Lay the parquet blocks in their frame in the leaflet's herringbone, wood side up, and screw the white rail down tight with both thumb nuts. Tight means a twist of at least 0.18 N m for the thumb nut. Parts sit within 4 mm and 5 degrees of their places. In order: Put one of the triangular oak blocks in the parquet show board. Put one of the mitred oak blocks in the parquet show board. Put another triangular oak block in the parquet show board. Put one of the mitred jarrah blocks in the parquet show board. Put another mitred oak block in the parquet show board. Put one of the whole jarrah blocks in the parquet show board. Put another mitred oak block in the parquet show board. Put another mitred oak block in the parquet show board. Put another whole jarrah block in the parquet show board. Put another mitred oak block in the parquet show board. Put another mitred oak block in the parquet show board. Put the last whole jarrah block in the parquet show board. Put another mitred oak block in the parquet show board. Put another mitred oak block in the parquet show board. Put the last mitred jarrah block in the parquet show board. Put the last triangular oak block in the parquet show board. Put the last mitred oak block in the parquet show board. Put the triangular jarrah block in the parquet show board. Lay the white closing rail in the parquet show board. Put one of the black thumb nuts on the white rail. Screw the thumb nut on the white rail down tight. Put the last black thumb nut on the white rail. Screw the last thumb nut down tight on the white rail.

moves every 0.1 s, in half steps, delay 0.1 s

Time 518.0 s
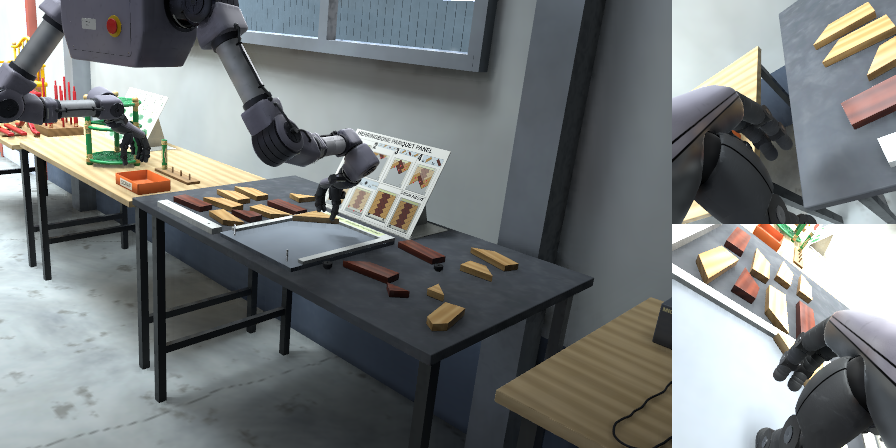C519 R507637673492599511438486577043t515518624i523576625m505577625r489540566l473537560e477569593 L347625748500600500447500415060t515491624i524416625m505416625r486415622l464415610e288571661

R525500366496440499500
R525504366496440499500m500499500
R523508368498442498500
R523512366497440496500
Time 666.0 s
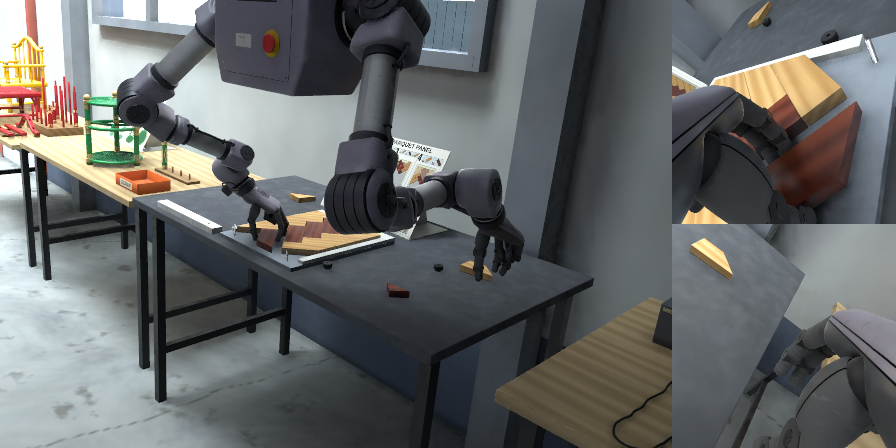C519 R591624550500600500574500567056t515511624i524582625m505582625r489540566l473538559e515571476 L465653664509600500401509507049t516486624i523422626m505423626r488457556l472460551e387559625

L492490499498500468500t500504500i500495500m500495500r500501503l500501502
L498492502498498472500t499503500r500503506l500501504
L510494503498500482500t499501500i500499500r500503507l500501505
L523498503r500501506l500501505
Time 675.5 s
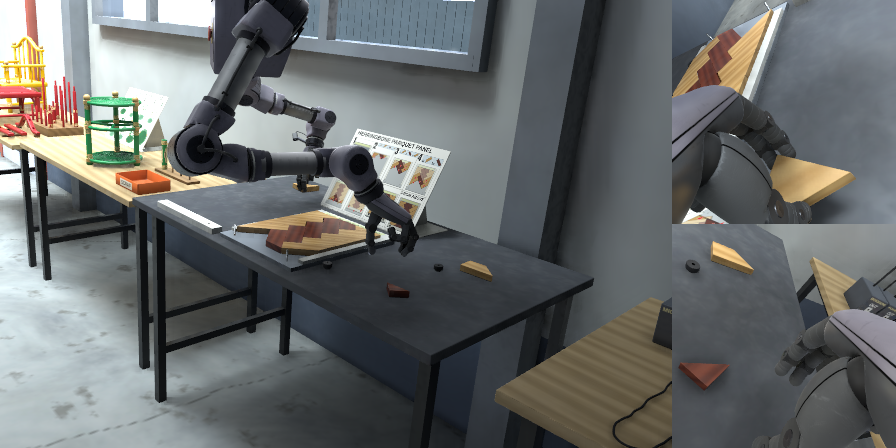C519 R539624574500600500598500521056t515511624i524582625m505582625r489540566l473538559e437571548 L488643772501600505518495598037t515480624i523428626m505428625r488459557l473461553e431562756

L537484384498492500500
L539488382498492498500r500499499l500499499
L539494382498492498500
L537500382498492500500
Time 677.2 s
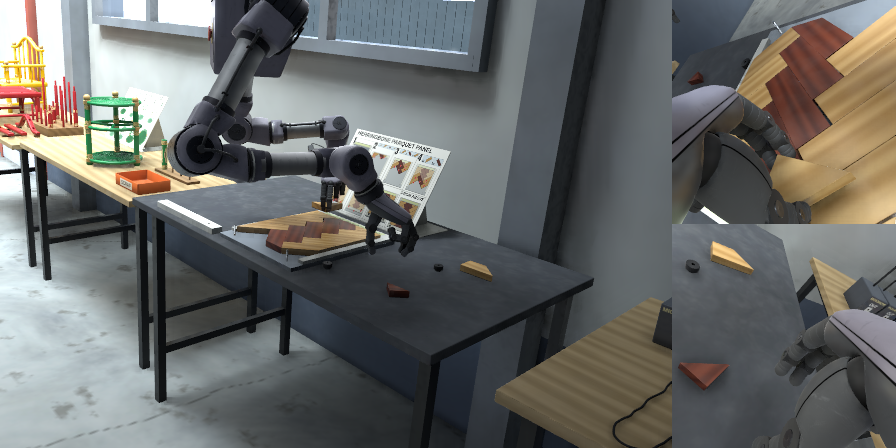C519 R539625573500600500598500521056t515511624i524582625m505582625r489540566l473538559e437572545 L505642715500600504505496600037t515480624i523428626m505428625r488457555l472460551e433586712

B484466500
B480458501
B477451501
B475445500
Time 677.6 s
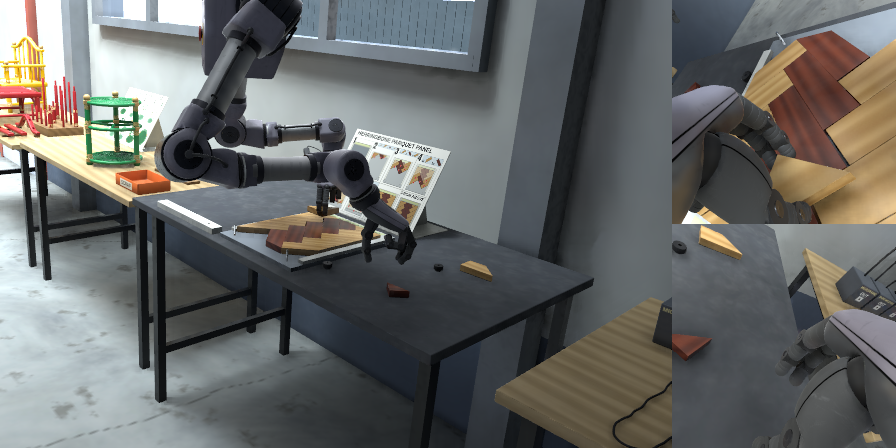C519 R535624556500600500598500521056t515511624i524582625m505582625r489540566l473538559e432572526 L501642698500600503504497600037t515480624i523428626m505428625r488457555l472460551e429586694

B473441500
B472440501
B471441501
B472442500
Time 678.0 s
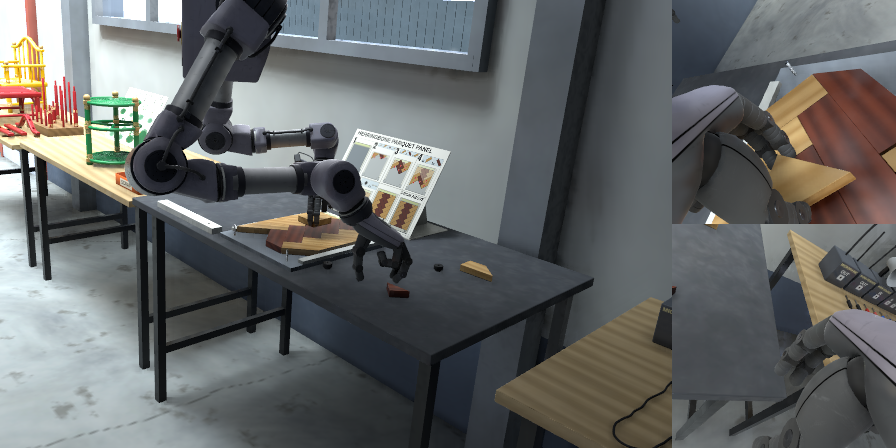C519 R529624528500600500598500521056t515511624i524582625m505582625r489540566l473538559e426571498 L495642670500600503504497600037t515480624i523428626m505428625r488457555l472460551e422586666

B473444500
B476450500
B479456500
B484465500
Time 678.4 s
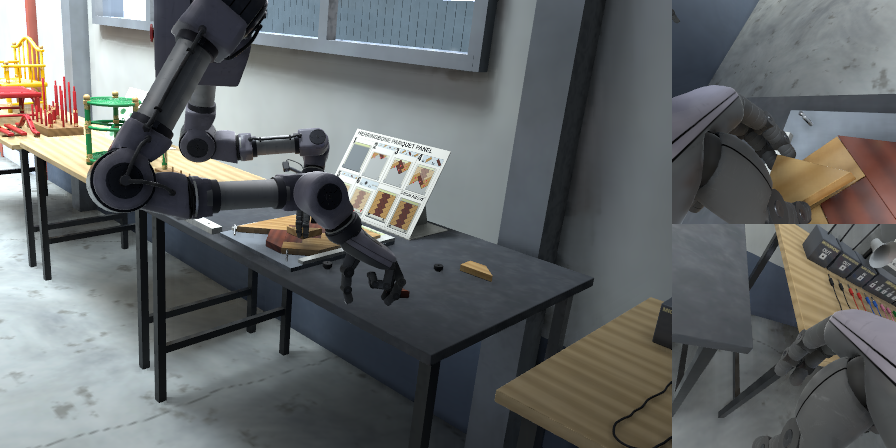C519 R523624503500600500598500521056t515511624i524582625m505582625r489540566l473538559e421571474 L489642644500600503504497600037t515480624i523428626m505428625r488457555l472460551e417586642

B487472501
B492482501
B497493500
hold
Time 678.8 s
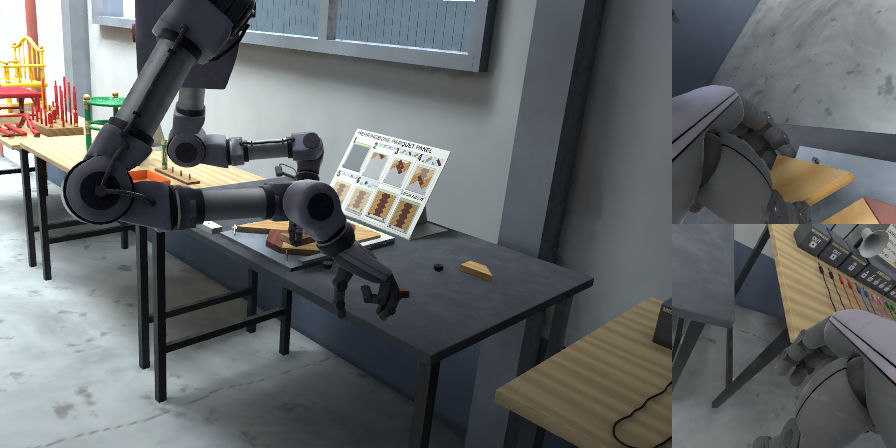C519 R521624491500600500598500522056t515511624i524582625m505582625r489540566l473538559e419571465 L486642633500600503504497600037t515480624i523428626m505428625r488457555l472460551e415586633

hold
hold
Lt503480495m500509498
hold
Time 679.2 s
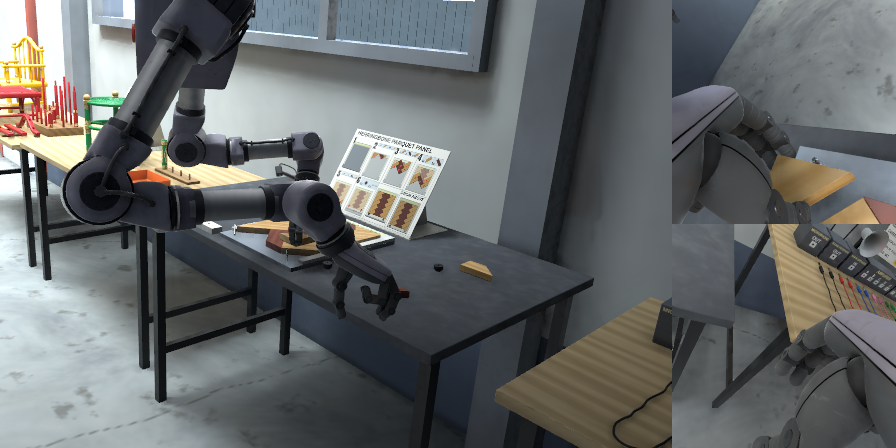C519 R521624492500600500598500522056t515511624i524582625m505582625r489540566l473538559e419571466 L486642634500600504504496600037t515480624i523428626m505428625r488457555l472460551e415586633

hold
L495510495514498500500
L493518491524496499500t502482496i499511497
L494520489520496499500
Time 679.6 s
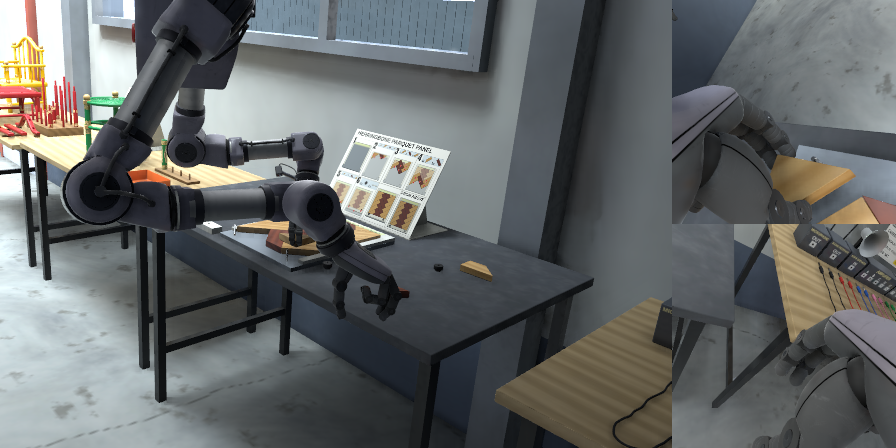C519 R521625492500600500598500522056t515511624i524582625m505582625r489540566l473538559e419572466 L486643634500600510503490599037t516480624i523428626m505428626r488457555l472460551e414587626

L497518496512498500500
L500524500506500499500
L500530498
L497528496
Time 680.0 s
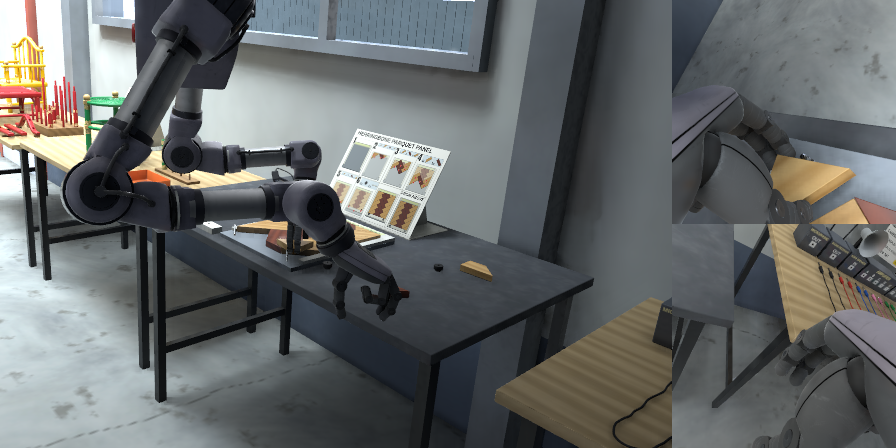C519 R521624492500600500598500522056t515511624i524582625m505582625r489540566l473538559e419571466 L485648633500598517502483598037t516480624i523428625m505428626r488457555l472460551e415587621

L500520498t501486497i499508498m500507498
Lt500495500i500502500m500502500
Lt500499500i500499500m500499500
Lt501500500i500499500
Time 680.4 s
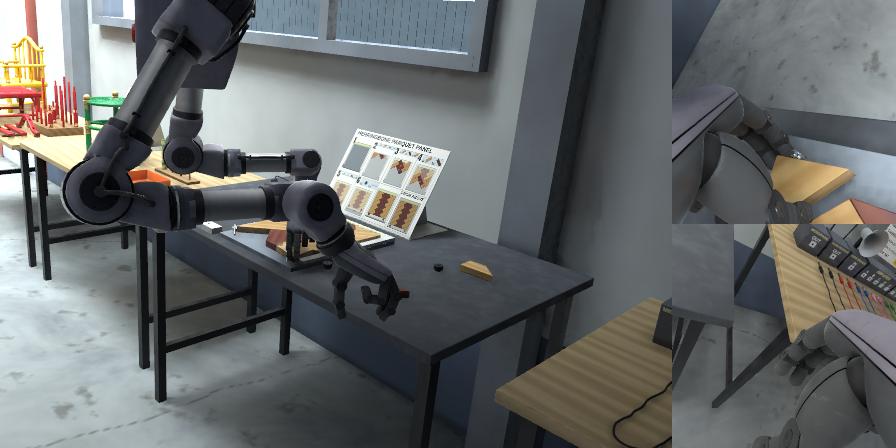C519 R521624492500600500598500522056t515511624i524582625m505582625r489540566l473538559e419571466 L485652632501598517502483598039t516481625i523428625m505428626r488457555l472460551e415588620

Li500499500m500499500
Lt500501500i500499500m500499500
Lt500502500i500497500m500497500
hold
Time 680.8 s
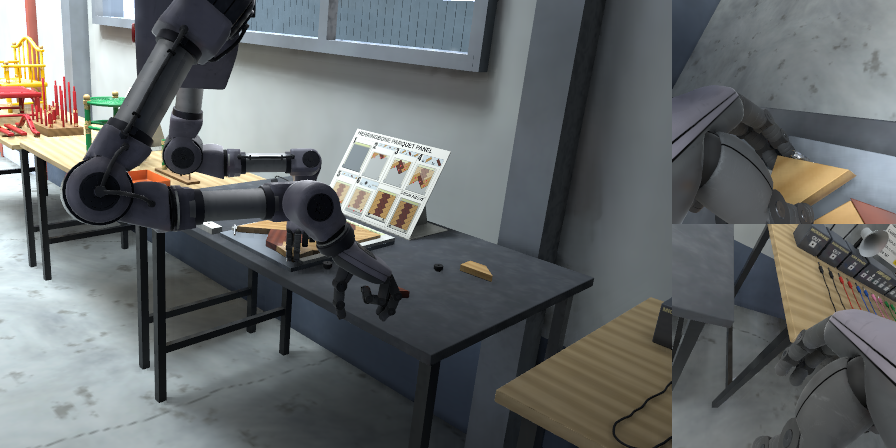C519 R521624492500600500598500522056t515511624i524582625m505582625r489540566l473538559e419571466 L485652632501598518502482598042t516482624i523426625m505426626r488457555l472460551e415588620

Lt500502500
hold
L500496500498500500500t501504500i500499500m500499500
L500472500484500500500t500505500i500498500m500497500r500502504l500501503
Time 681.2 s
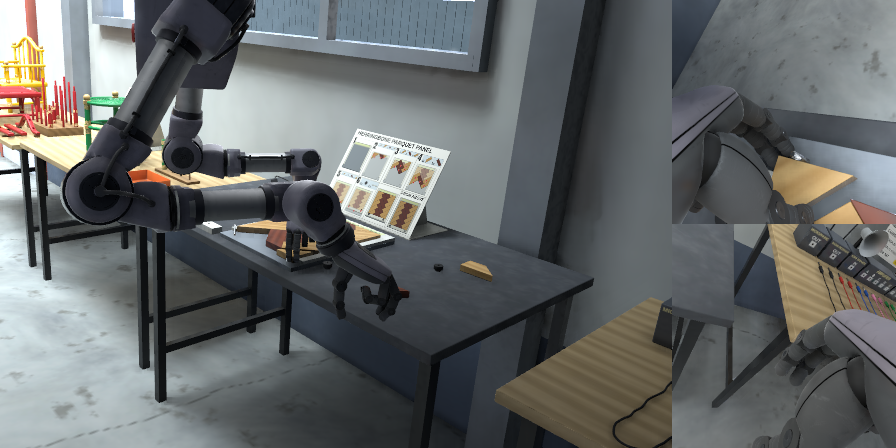C519 R521624492500600500598500522056t515511624i524582625m505582625r489540566l473538559e419571466 L485651632501599517502483599046t516484624i523423625m505423626r488457555l472460551e415588621

L500448502470492500500r500503506l501502505
L502454500461458495500t499500500m500498499r500502508l501502506
L501476492459420491500i500499500l500501505
L496494488471400492500t499498500r500500504
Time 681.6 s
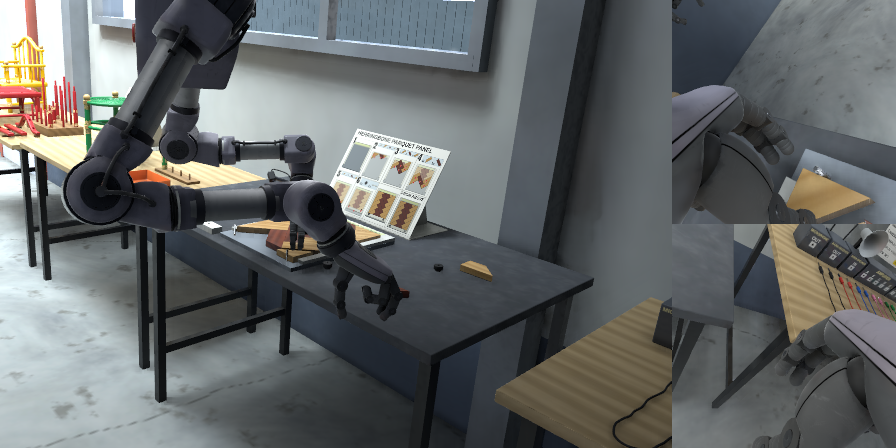C519 R521624492500600500598500522056t515511624i524582625m505582625r489540566l473538559e419571465 L486643631503600493473507596051t515487624i523421625m505421625r489460564l473462557e404582639

L497500490487394494500l500500502
L497502490496392497500
L495500493499394496500r500500501
L490500499502396498500
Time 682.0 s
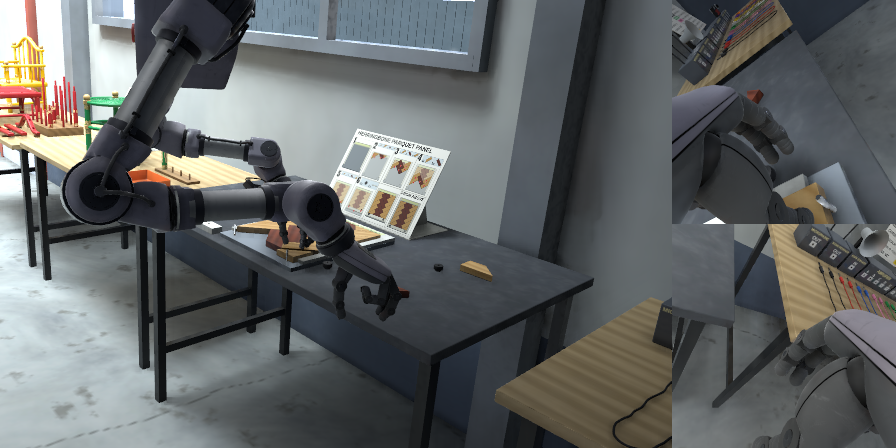C519 R521625492500600500598500522056t515511624i524582625m505582625r489540566l473538559e419571465 L485643629511599493413513548050t515485624i523421625m505420625r489460566l473462559e385576626

L486506502501404494500
L490528503497440478500
L497548504497476464500
L500538514503494473500
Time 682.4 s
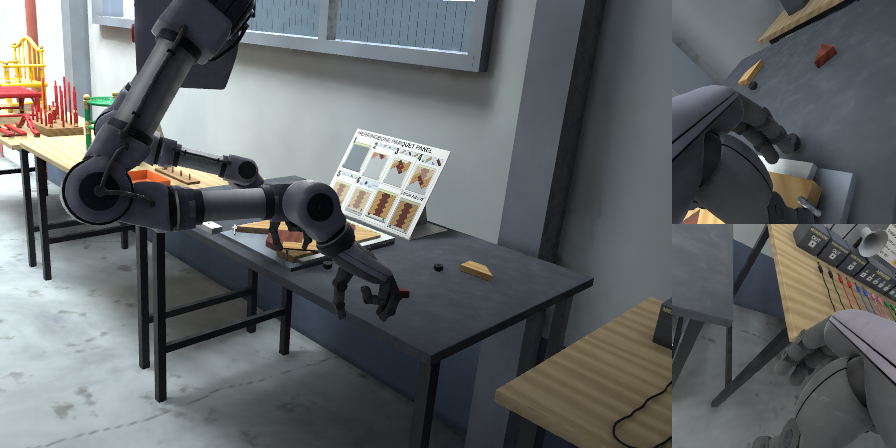C519 R521624492500600500598500522056t515511624i524582625m505582625r489540566l473538559e419571465 L484649630527596498404527505050t515485624i523421625m505420625r489460566l473462559e380573609

L506518511
L511506507
L511502509
L509500511
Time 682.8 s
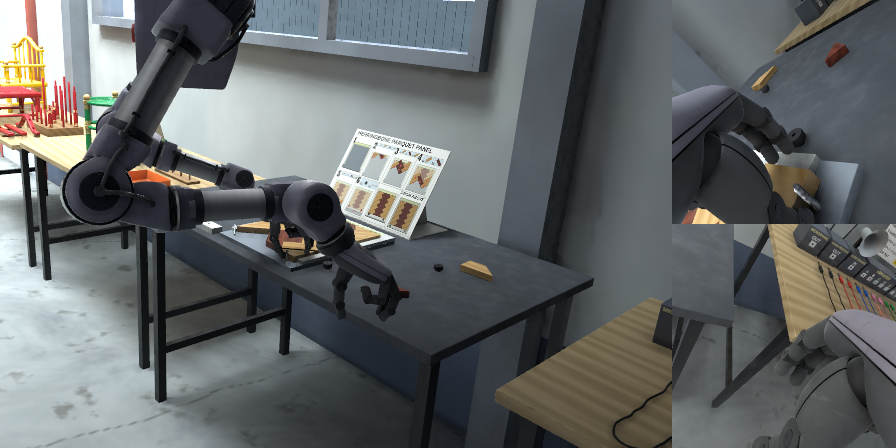C519 R521624492500600500598500522056t515511624i524582625m505582625r489540566l473538559e419571466 L486651632531595499405531504050t515485624i523421625m505420625r489460566l473462559e381574611

L509500507
L509500505
L506500503
hold
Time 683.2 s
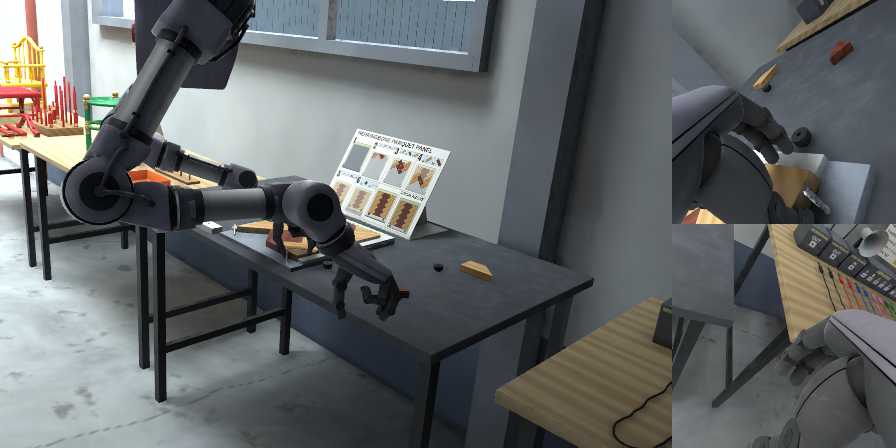C519 R521624492500600500598500522056t515511624i524582625m505582625r489540566l473538559e419571466 L488651634531595499405531504050t515485624i523421625m505420625r489460566l473462559e382575612

hold
L500500500
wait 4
L500500502
hold
hold
hold
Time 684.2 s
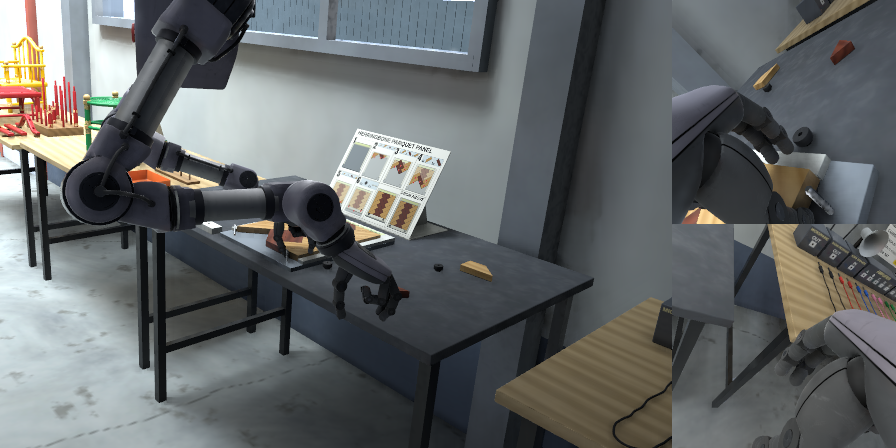C519 R521624492500600500598500522056t515511624i524582625m505582625r489540566l473538559e419571466 L488651634531595499405531504050t515485624i523421625m505420625r489460566l473462559e383575613

L498490498
L496478497500500502500
L495460495500500512500
L500448500501504520500t500502500i500498500m500499500
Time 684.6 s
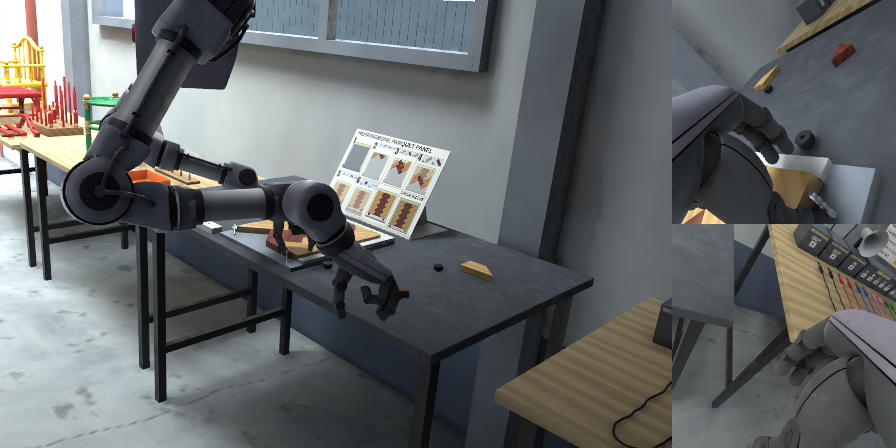C519 R521624492500600500598500522056t515511624i524582625m505582625r489540566l473538559e419571466 L487648633529596499405529504050t515485624i523421625m505420625r489460566l473462559e381574611

L509456521502524518500t500504500i500496500m500496500
L516478546501550510500m500497500
L523488568501574506500
L527490579501590508500
